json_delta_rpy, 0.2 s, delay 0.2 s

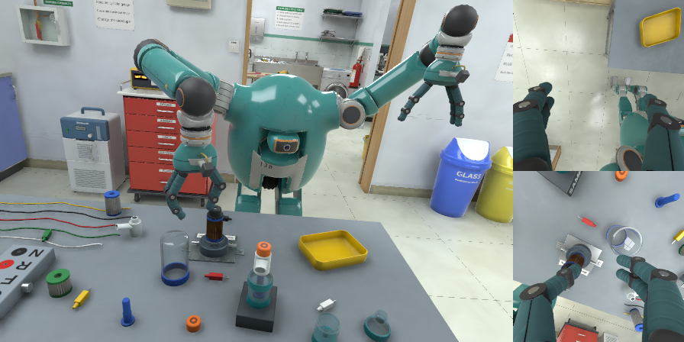R 602 -231 152, 1 0 -100, 47 -88 0, 50, tips 0 -33 145, 12 34 146, -12 34 146. L 376 357 337, 0 0 -100, 0 -100 0, 126, tips 0 75 145, 12 -74 147, -12 -74 147. Base. Camera 1200 -143 500, -92 5 -39, 2 100 8

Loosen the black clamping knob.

{"right": {"position": {"x": -20.5, "y": 15.9, "z": -9.8}, "rotation": {"roll": 0.2, "pitch": -0.1, "yaw": -17.0}, "grip": 0.29, "thumb": {"thumb_x": 0.0, "thumb_y": -0.1, "thumb_z": 0.0}, "index": {"index_x": 0.0, "index_y": -0.9, "index_z": 0.0}, "middle": {"middle_x": 0.0, "middle_y": -0.9, "middle_z": 0.0}}}
